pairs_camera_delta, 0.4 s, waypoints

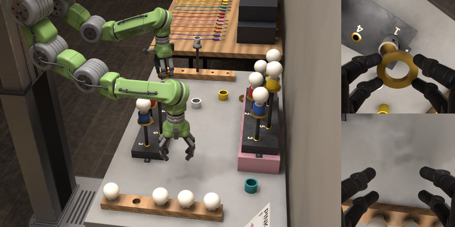R 23 142 1591, 4 83 56, 100 -2 -3, 57, tips 19 -37 147, 18 37 146, -18 37 146, -18 -36 147. L -28 -177 1979, 4 83 56, -33 -52 79, 40, tips 19 27 146, 18 -29 146, -18 -29 146, -18 28 146. Base. Camera 1121, -4 -83 -56

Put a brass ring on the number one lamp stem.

R: position x=+0 y=+1 z=+1 rotation rx=-0.3 ry=+0.2 rz=-0.3 grip=-1 thumb thumb_x=+0 thumb_y=+0 thumb_z=+0 index index_x=+0 index_y=+0 index_z=+0 middle middle_x=+0 middle_y=+0 middle_z=+0 ring ring_x=+0 ring_y=+0 ring_z=+0 | L: position x=-12 y=+25 z=-10 rotation rx=-0.4 ry=-0.1 rz=+0.2 grip=-15 thumb thumb_x=+0 thumb_y=-11 thumb_z=-3 index index_x=+0 index_y=+16 index_z=-4 middle middle_x=+0 middle_y=+15 middle_z=-4 ring ring_x=+0 ring_y=-14 ring_z=-4 | base forward=+0 left=+0 turn_left=+0.0
